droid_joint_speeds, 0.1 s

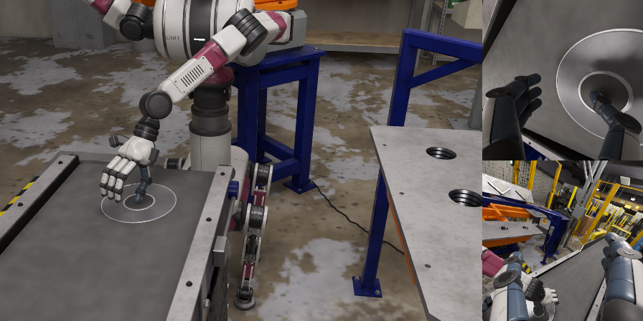R joints 170 52 45 122 49 12 -32, 574 -114 1357, 77 64 -8, 60 -67 43, 126, tips 0 -75 145, 23 74 147, 0 74 147, -23 74 147. L joints 112 -9 42 56 111 30 -142, 747 -88 886, 51 -25 -83, -74 37 -56, 77, tips 0 53 144, 23 -42 146, 0 -42 146, -23 -42 146. Torso joints 181. Camera 1733 301 1518, -88 -9 -46, -11 99 2

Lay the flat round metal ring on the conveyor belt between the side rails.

[0.02, 0.00, -0.01, 0.00, 0.01, -0.01, 0.00, 0.00, 0.000, 0.000, 0.000, 0.000, 0.000, 0.000, 0.000, 0.000, 0.000, 0.000, 0.000, 0.000, 0.49, 0.03, -0.23, 0.60, -0.13, -0.28, 0.52, 0.38, 0.000, -0.034, 0.009, 0.000, 0.000, 0.000, 0.000, 0.000, 0.000, 0.000, 0.000, 0.000, -0.003]
